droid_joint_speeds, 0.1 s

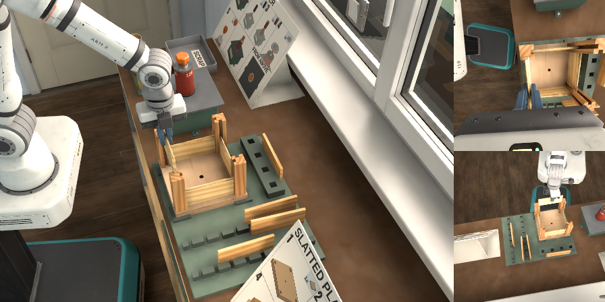R joints 3 6 126 0 48 72, 441 -18 205, 0 0 -100, 97 26 0, 7. Torso joints 465. Camera 553 -933 1138, 3 68 -73, 100 -6 -2

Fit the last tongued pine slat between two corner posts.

[0.00, 0.25, 0.14, 0.00, -0.38, 0.00, 1.00, -0.001]
